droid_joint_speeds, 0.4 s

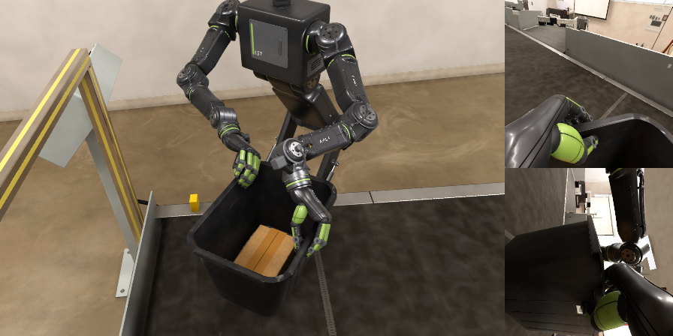R joints 67 -8 -75 64 -142 20 152, 577 280 257, 76 36 -54, -20 92 34, 0, tips 16 43 121, 21 54 123, 4 58 124, -13 61 122, -28 58 109. L joints 60 45 -43 67 11 -80 125, 664 537 261, 68 12 -72, 19 -98 1, 2, tips 16 -39 122, 22 -61 126, 5 -51 122, -13 -53 122, -27 -57 108. Torso joints 434. Camera 1167 871 1012, -56 -52 -64, -64 76 -6

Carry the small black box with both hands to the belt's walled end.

[-0.08, -0.05, 0.05, -0.29, -0.03, -0.14, -0.10, 1.00, 0.000, 0.000, 0.000, 0.000, -0.003, -0.001, 0.000, 0.000, 0.000, 0.000, 0.000, 0.000, 0.000, 0.000, 0.000, 0.17, -0.38, -0.07, -0.66, -0.13, 0.42, -0.08, 1.00, 0.000, 0.000, 0.000, 0.000, 0.000, 0.000, 0.000, 0.000, 0.000, 0.000, 0.000, 0.000, 0.002, 0.000, 0.000, 0.000]
